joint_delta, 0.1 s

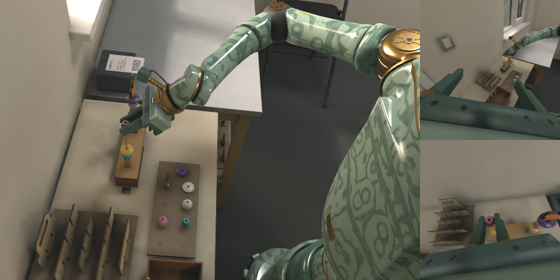R joints 75 45 -82 100 51 -67 -100, 631 -202 223, 74 9 -67, 13 -99 1, 19. L joints -2 63 47 137 -92 77 -52, 376 286 487, 63 -70 -34, -78 -53 -34, 110. Torso joints 336. Camera 497 376 953, -7 -61 -79, -99 -4 12

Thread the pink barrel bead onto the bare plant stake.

R489495497490482513501494 L500500499499500500499500
